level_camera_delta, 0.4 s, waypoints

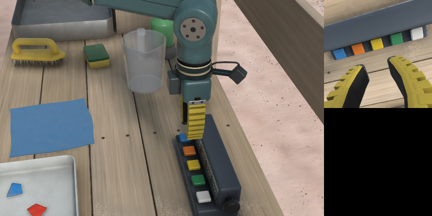R 59 564 704, 1 100 0, 16 -1 -99, 33. Camera 1559, 0 59 81, 100 0 0

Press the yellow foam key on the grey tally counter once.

R497476500501501501559
